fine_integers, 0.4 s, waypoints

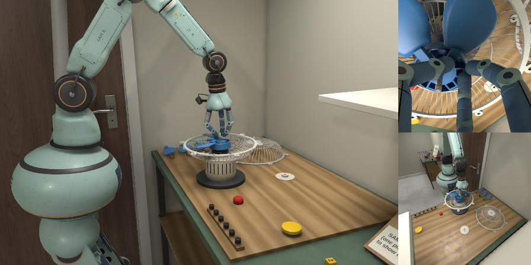R 457 -64 177, 9 0 -100, 100 2 9, 12, tips 0 -23 144, 9 5 147, -8 5 147. Base. Camera 19 -1115 494, 31 91 -27, 94 -33 -3
45704,-6386,17709,21500,21993,981,1213,0,-2266,14417,858,511,14650,-835,463,14652,0,0,0

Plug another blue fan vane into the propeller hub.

45856,-6165,16792,21500,21951,1128,2191,0,-3793,15147,874,577,14661,-859,487,14667,7,5,3
